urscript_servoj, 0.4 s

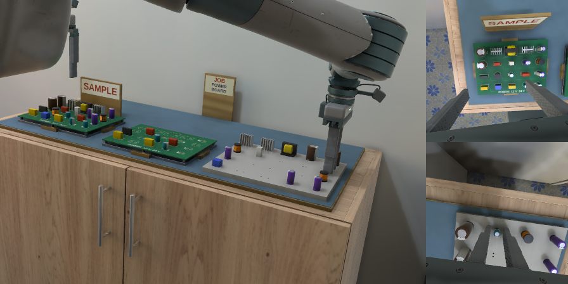R joints 56 61 -68 77 76 -79 -70, 601 -551 39, 0 0 -100, -100 10 0, 27. L joints 66 44 -63 100 74 -102 50, 617 283 169, 0 0 -100, 0 -100 0, 128. Torso joints 776. Base. Camera -573 -622 446, 90 30 -31, 33 -94 8
servoj([0.9829, 1.0659, -1.1828, 1.3433, 1.3331, -1.3781, -1.2274]) # right
rq_move(201) # right
servoj([1.1453, 0.7685, -1.1001, 1.7388, 1.2940, -1.7756, 0.8696]) # left
rq_move(0) # left
set_torso([0.776])
set_base([0.000, 0.000, 0.0000])

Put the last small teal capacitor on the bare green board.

servoj([0.9894, 1.0674, -1.1807, 1.3448, 1.3369, -1.3880, -1.2287]) # right
rq_move(235) # right
set_base([0.000, 0.000, 0.0003])
